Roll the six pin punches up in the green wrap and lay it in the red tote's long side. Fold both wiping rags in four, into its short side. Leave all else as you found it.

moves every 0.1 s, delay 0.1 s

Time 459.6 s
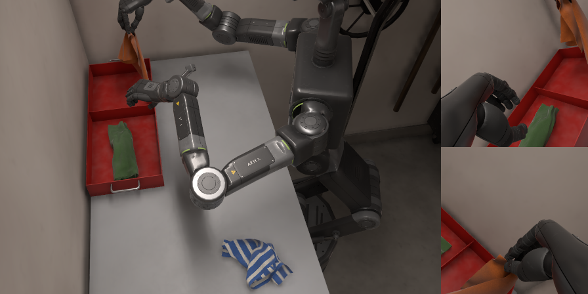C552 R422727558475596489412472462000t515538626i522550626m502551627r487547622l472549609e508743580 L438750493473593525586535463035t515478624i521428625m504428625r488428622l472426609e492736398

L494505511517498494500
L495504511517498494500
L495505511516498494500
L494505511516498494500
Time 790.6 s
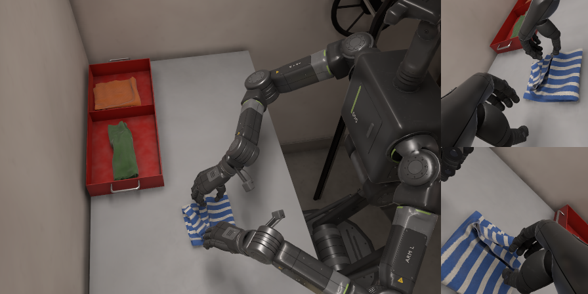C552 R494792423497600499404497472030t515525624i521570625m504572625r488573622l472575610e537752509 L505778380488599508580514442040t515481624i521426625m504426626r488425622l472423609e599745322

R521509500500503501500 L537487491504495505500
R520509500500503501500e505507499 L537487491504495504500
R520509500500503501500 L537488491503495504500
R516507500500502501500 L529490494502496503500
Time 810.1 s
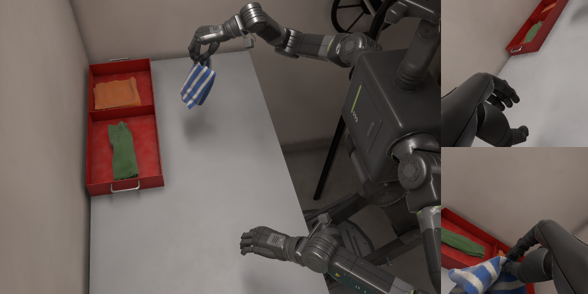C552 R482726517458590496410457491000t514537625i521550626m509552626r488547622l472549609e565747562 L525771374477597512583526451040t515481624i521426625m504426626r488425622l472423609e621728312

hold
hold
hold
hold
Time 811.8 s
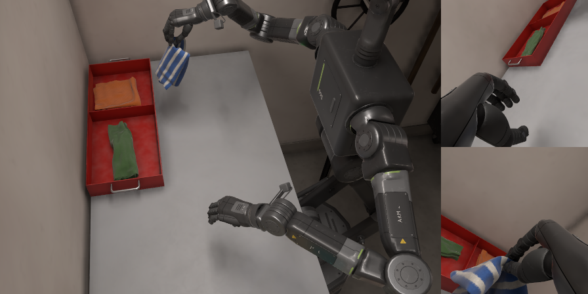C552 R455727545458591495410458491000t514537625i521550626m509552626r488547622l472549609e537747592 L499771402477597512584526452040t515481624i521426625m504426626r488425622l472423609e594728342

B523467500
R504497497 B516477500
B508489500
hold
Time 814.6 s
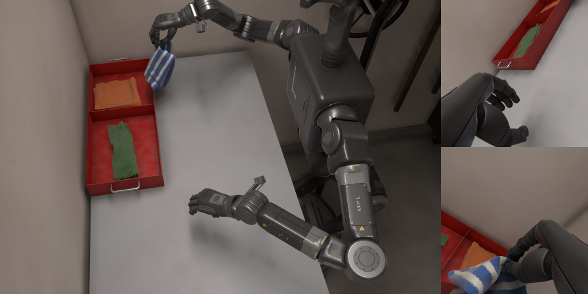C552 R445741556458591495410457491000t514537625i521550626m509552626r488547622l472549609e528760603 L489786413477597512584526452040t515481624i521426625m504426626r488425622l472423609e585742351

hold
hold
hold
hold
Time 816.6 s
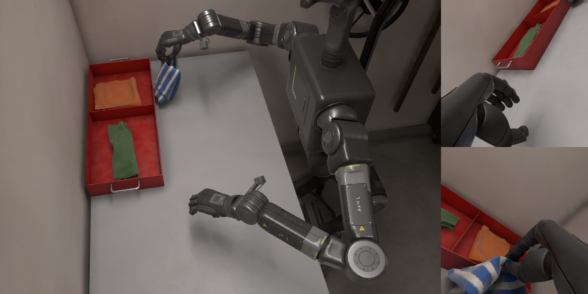C552 R447763559462592496408462491000t514537625i521550626m509552626r488547622l472549609e539768604 L489786413477597512584526452040t515481624i521426625m504426626r488425622l472423609e585742351

R474507508500500499500
R473506508
R473506507501500499500
R474508506501500499500
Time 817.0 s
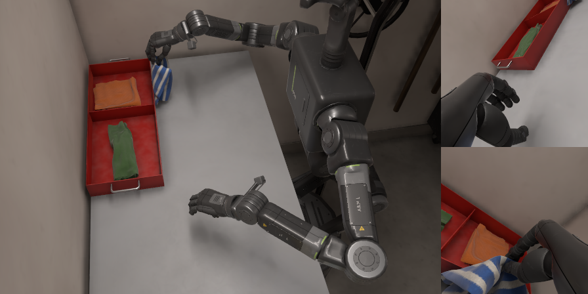C552 R436766562464593496407463491000t514537625i521550626m509552626r488547622l472549609e534768602 L489786413477597512584526452040t515481624i521426625m504426626r488425622l472423609e585742351

R474509504500500499500
R476511501
R477511499500500499500
R478513498
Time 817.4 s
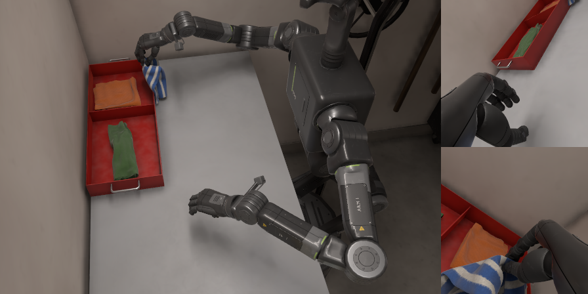C552 R426770564465594496407465491000t514537625i521550626m509552626r488547622l472549609e528769597 L489786413477597512584526452040t515481624i521426625m504426626r488425622l472423609e585742351

R478512498
R478513498500500500500
R478512497500500499500
R478513498
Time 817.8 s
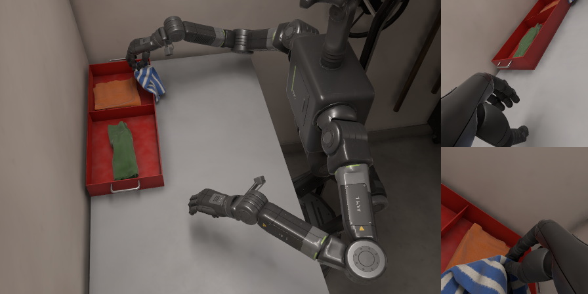C552 R417775563467594496406467490000t514537625i521550626m509552626r488547622l472549609e522769592 L489786413477597512584526452040t515481624i521426625m504426626r488425622l472423609e585742351

R479512497
R487507499
hold
L501499500
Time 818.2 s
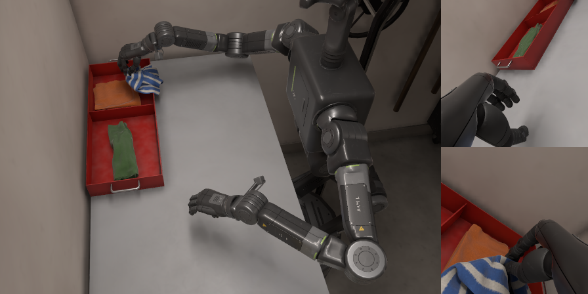C552 R410780562468595497406467490000t514537625i521550626m509552626r488547622l472549609e518769588 L489786413477597512584526452040t515481624i521426625m504426626r488425622l472423609e585742351

R501499500
hold
hold
hold
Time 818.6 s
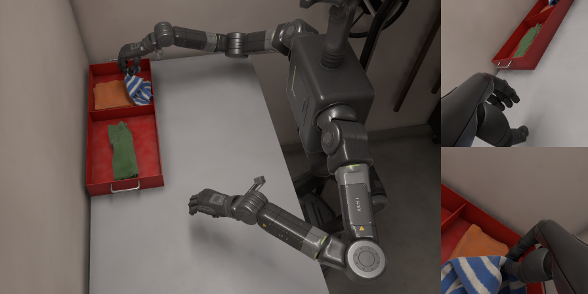C552 R410780562467594497406467490000t514537625i521550626m509552626r488547622l472549609e518770588 L489786413477597512584526452040t515481624i521426625m504426626r488425622l472423609e585742351

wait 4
R502487500
R503476500
R504468500
R505471500
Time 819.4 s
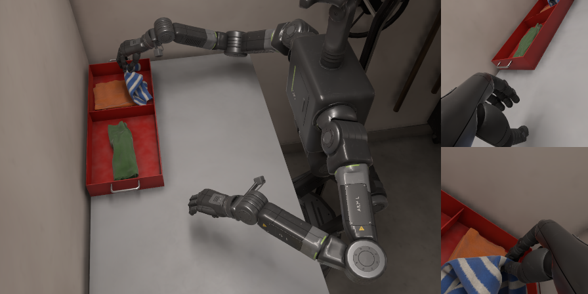C552 R411772562467594497406467490000t514537625i521550626m509552626r488547622l472549609e517767589 L489786413477597512584526452040t515481624i521426625m504426626r488425622l472423609e585742351

R505470498500500501500
R507471496
R510469492
R513467489500499500500
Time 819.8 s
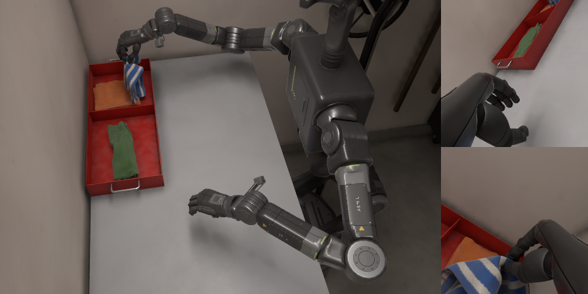C552 R413761560466594497406466491000t514537625i521550626m509552626r488547622l472549609e515763590 L489786413477597512584526452040t515481624i521426625m504426626r488425622l472423609e585742351

R516467485500498500500
R517469483500498500500
R518472479500498500500
R519475474500498500500
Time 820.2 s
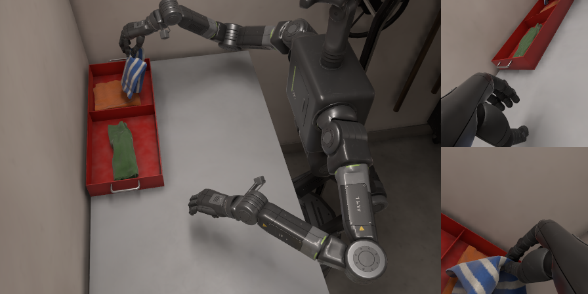C552 R420748553466594496407466488000t514537625i521550626m509552626r488547622l472549609e512760589 L489786413477597512584526452040t515481624i521426625m504426626r488425622l472423609e585742351

R520483466500497499500
R520489458500496499500
R520495454500496499500
R520497453500496499500
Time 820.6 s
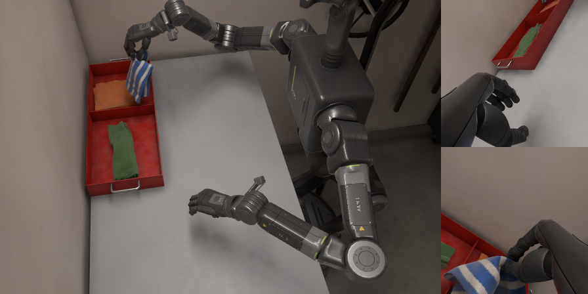C552 R427743537467594494407467484000t514537625i521550626m509552626r488547622l472549609e507759584 L489786413477597512584526452040t515481624i521426625m504426626r488425622l472423609e585742351

R520498453500496499500
R520498453500496499500
R520499454500496499500
R519498454500496499500
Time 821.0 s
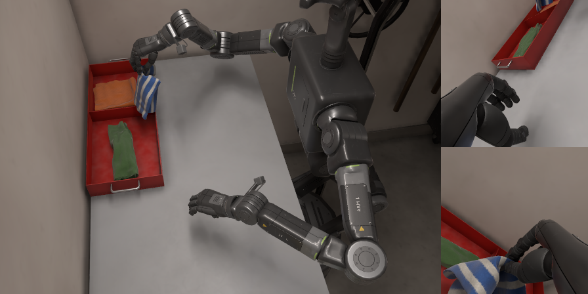C552 R435743518469595493408468479000t514537625i521550626m509552626r488547622l472549609e502760574 L489786413477597512584526452040t515481624i521426625m504426626r488425622l472423609e585742351

R519498454500496499500
R518498457500496499500
R512499472
R505499490
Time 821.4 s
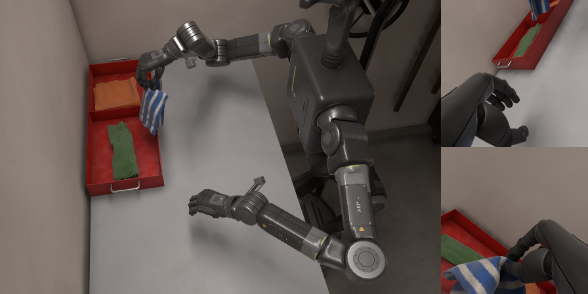C552 R441743501470595492408469474000t514537625i521550626m509552626r488547622l472549609e498760564 L489786412477597513584526452040t515481624i521426625m504426626r488425622l472423609e585742351

hold
hold
hold
hold
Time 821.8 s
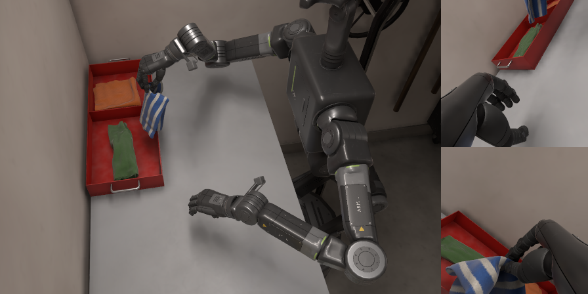C552 R441743501470595492408469474000t514537625i521550626m509552626r488547622l472549609e498760563 L489786413477597513584526452040t515481624i521426625m504426626r488425622l472423609e585742351

hold
hold
R501499502
hold
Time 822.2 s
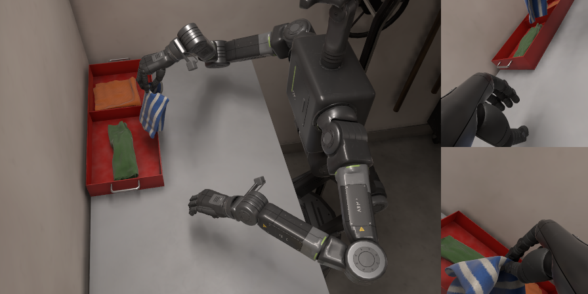C552 R441743501470595492408469474000t514537625i521550626m509552626r488547622l472549609e498760563 L489786412477597513584526452040t515481624i521426625m504426626r488425622l472423609e585742351

hold
hold
hold
hold
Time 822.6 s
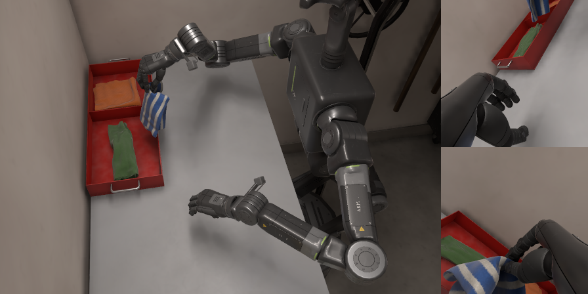C552 R441743501470595492408469474000t514537625i521550626m509552626r488547622l472549609e498760564 L489786412477597513584526452040t515481624i521426625m504426626r488425622l472423609e585742351

hold
hold
hold
hold
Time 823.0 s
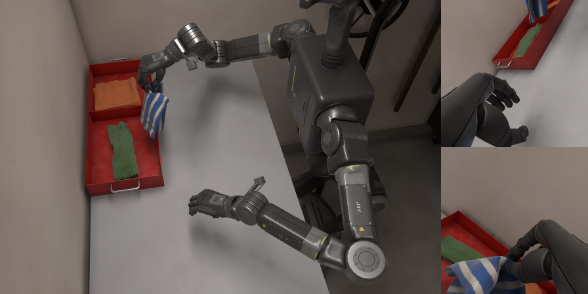C552 R441743501470595492408469474000t514537625i521550626m509552626r488547622l472549609e498760564 L489786412477597513584526452040t515481624i521426625m504426626r488425622l472423609e585742351

hold
hold
hold
hold
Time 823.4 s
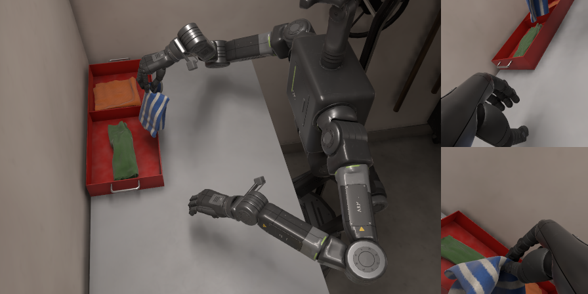C552 R441743501470595492408469474000t514537625i521550626m509552626r488547622l472549609e498760564 L489786412477597513584526452040t515481624i521426625m504426626r488425622l472423609e585742351

hold
hold
hold
hold
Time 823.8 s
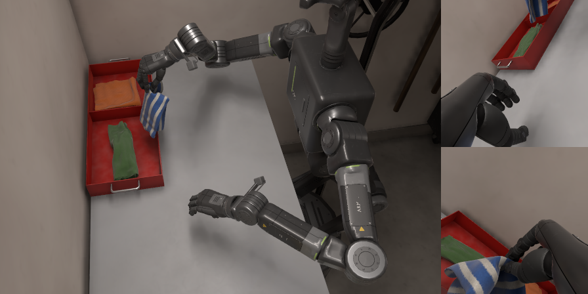C552 R441743501470595492408469474000t514537625i521550626m509552626r488547622l472549609e498760564 L489786412477597513584526452040t515481624i521426625m504426626r488425622l472423609e585742351

hold
hold
hold
hold
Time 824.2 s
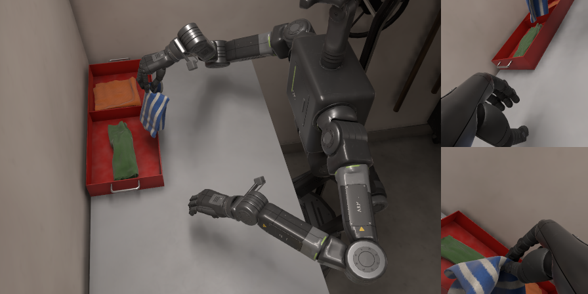C552 R441743501470595492408469474000t514537625i521550626m509552626r488547622l472549609e498760564 L489786412477597513584526452040t515481624i521426625m504426626r488425622l472423609e585742351

hold
R504499481500498499500 L503497497
R509499462501497498500 L505496493500499499500
R512499450501496498500 L506495491499498499500
R512499449501496499500 L505495490499498499500
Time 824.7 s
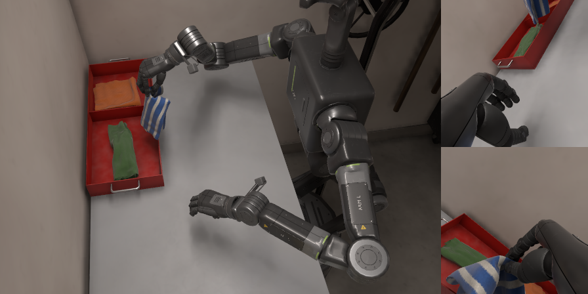C552 R443743491472596491409471472000t514537626i521550626m509552626r488547622l472549609e495758554 L490785411478597512584525452040t515481624i521426625m504426626r488425622l472423609e586738350

R511499451501496498500e492489466 L505495491500498499500
R511498452500496498500e490479474 L505495492500498498500
R511498452500495498500e489470481 L506495492
R512499452500495498500e489465483 L506495492499499499500
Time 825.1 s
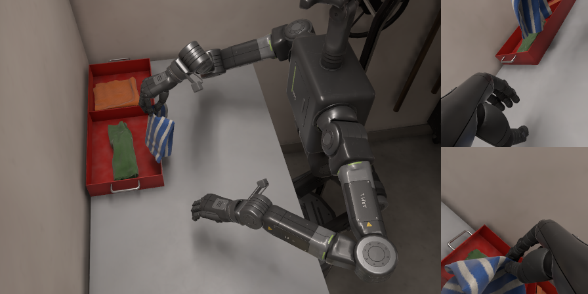C552 R447743470475597491410474466000t514537625i521550626m509552626r488547622l472549609e491751543 L492784406480597511586523455040t515481624i521426625m504426626r488425622l472423609e589731349

R512499452500496498500e491464480 L505495492499499499500
R511500451500496498500e495473471 L506496492500498498500
R510502452500496498500 L505496491500498499500
R510507455501496498500 L506496491499498499500
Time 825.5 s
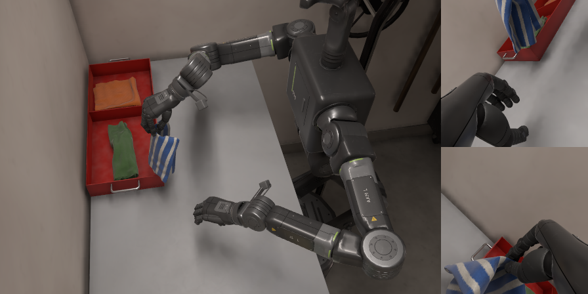C552 R451743450479597491411477460000t514537625i521550626m509552626r488547622l472549609e488740532 L494782402481598510587521456040t515481624i521426625m504426626r488425622l472423609e591724349

R508512461501497498500e505495468 L506495490499498498500
R507517467501498497500e504490476 L507496490499497498500
R505521469501498496500e503485480 L506496490499497498500
R505522471501498496500e503483481 L505496491499497498500
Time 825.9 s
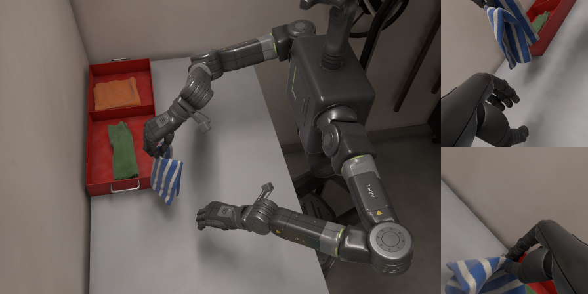C552 R454749434483598492412482457000t514537625i521550626m509552626r488547622l472549609e490736521 L497781398483598508589519459040t515481624i521426625m504426626r488425622l472423609e593715350

R506525474502498496500e503483483 L505498491499497498500
R509526478502498496500e503484485 L505498493499497498500
R512525488502499496500e502487492 L504498496499497498500
R515525498501500496500e499488500 L503498498499498498500
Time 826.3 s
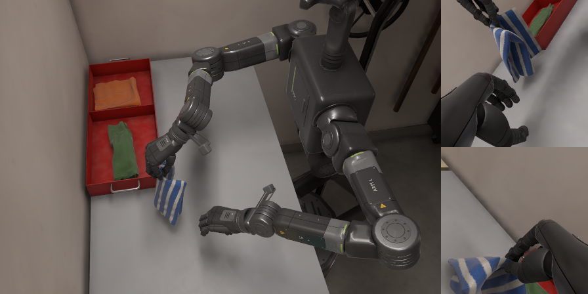C552 R457760423489599495412489454000t514537625i521550626m509552626r488547622l472549609e491730515 L498781394485599506591516463040t515481624i521426625m504426626r488425622l472423609e594711351

R516524506501500497500e497488506 L503499499499498499500
R516525510501500497500e497491507
R517523511502500496500e498498507 L502499501500498499500
R518524511502500496500 L501500502
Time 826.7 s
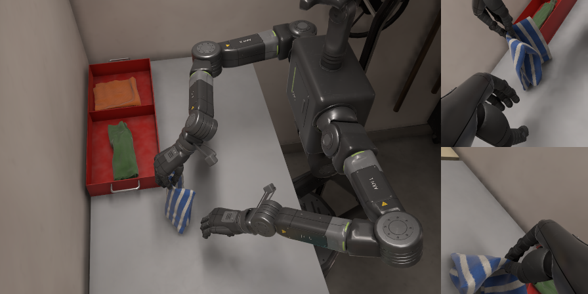C552 R463770425494600497412493454000t514537625i521550626m509552626r488547622l472549609e489726519 L499780393487599505592514465040t515481624i521426625m504426626r488425622l472423609e594710351

R518525510502500496500 L501501502499498499500
R516523510502500497500 L501500502499498499500
R516522510502500496500
R516521510502500496500e501517503 L501500502500499499500
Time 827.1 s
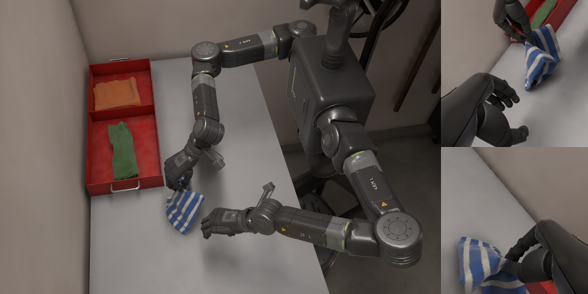C552 R470780429499600500411499454000t514537625i521550626m509552626r488547622l472549609e489732521 L500781393488599504594513467040t515481624i521426625m504426626r488425622l472423609e594711351

R516520509502500497500
R515520509502500497500 L500500503
R515520509502500497500 L500500503499500499500
R515520510501500497500 L500501503
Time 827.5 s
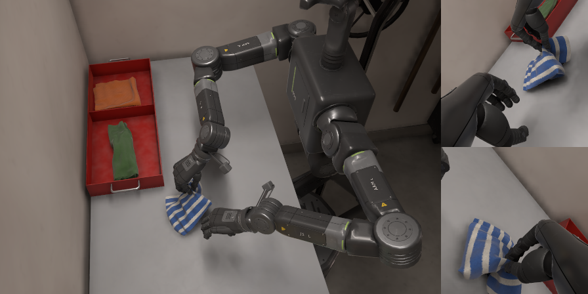C552 R477789432504600502411505454000t514537625i521550626m509552626r488547622l472549609e489738523 L500781393489599504594512468040t515481624i521426625m504426626r488425622l472423609e594712350

R516518509501500497500 L500501503500499499500
R516517510
R516516509501500499500 L500500503
R514513509 L500500503499499500500
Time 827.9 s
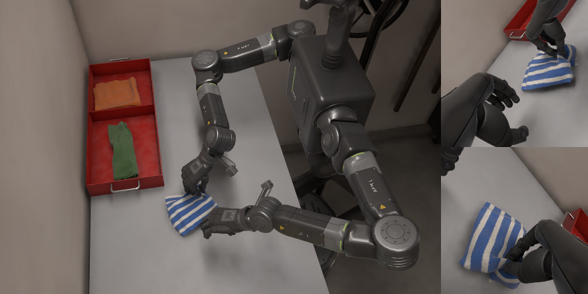C552 R483797436507600504412508454000t514537625i521550626m509552626r488547622l472549609e490743525 L500782394490599504594510469040t515481624i521426625m504426626r488425622l472423609e594713350

R515510509 L500500503499499499500
R515509510 L500500503
R515509509e501504503 L499500502500499499500
R514509508499500501500e501504503 L500500503
